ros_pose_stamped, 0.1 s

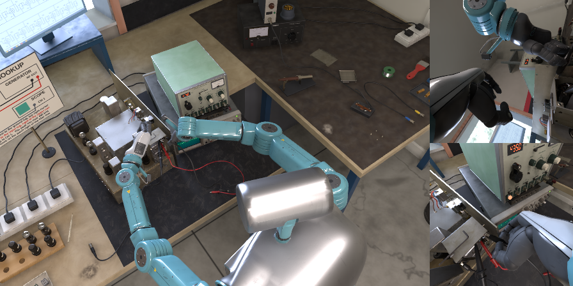R 673 -118 199, 42 50 -76, 22 -87 -44, 0, tips 17 34 106, 19 54 108, 7 45 63. L 733 -38 314, 83 -47 -29, 12 68 -73, 13, tips 17 -27 107, 18 -67 107, 6 -44 74. Base. Camera -128 361 1389, 45 -40 -80, -71 -70 -5
right_pose: {position: {x: 0.6734, y: -0.1184, z: 0.1993}, orientation: {x: -0.937, y: -0.055, z: -0.237, w: 0.251}}
right_gripper: {position: 0.0001}
right_thumb: {thumb_x: 0.0175, thumb_y: 0.0344, thumb_z: 0.1063}
right_index: {index_x: 0.0190, index_y: 0.0544, index_z: 0.1084}
right_middle: {middle_x: 0.0068, middle_y: 0.0447, middle_z: 0.0632}
left_pose: {position: {x: 0.7327, y: -0.0376, z: 0.3140}, orientation: {x: -0.141, y: 0.792, z: -0.376, w: 0.460}}
left_gripper: {position: 0.0132}
left_thumb: {thumb_x: 0.0167, thumb_y: -0.0272, thumb_z: 0.1065}
left_index: {index_x: 0.0176, index_y: -0.0671, index_z: 0.1073}
left_middle: {middle_x: 0.0062, middle_y: -0.0436, middle_z: 0.0743}
base: {forward: 0.0000, left: 0.0000, turn_left: 0.000}

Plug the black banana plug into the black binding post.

right_pose: {position: {x: 0.6760, y: -0.1185, z: 0.2001}, orientation: {x: -0.937, y: -0.055, z: -0.237, w: 0.251}}
right_gripper: {position: 0.0000}
right_thumb: {thumb_x: 0.0193, thumb_y: 0.0514, thumb_z: 0.0963}
right_index: {index_x: 0.0229, index_y: 0.0354, index_z: 0.0937}
right_middle: {middle_x: 0.0068, middle_y: 0.0442, middle_z: 0.0636}
left_pose: {position: {x: 0.7327, y: -0.0377, z: 0.3140}, orientation: {x: -0.141, y: 0.792, z: -0.376, w: 0.460}}
left_gripper: {position: 0.0134}
left_thumb: {thumb_x: 0.0167, thumb_y: -0.0264, thumb_z: 0.1064}
left_index: {index_x: 0.0175, index_y: -0.0664, index_z: 0.1076}
left_middle: {middle_x: 0.0062, middle_y: -0.0437, middle_z: 0.0749}
